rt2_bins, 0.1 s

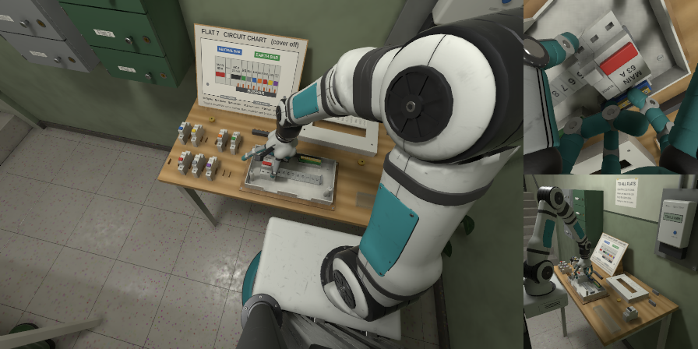R 405 239 74, 1 11 -99, 100 0 1, 64, tips 0 -63 147, 111 -36 130, 17 23 147, -16 23 146, 20 7 93. Base. Camera 2 202 760, 43 10 -90, 23 -97 0

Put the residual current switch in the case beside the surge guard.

0 128 128 128 128 128 128 156 128 128 128 128 128 128 128 128 128 128 128 128 128 128 128 128 128 128
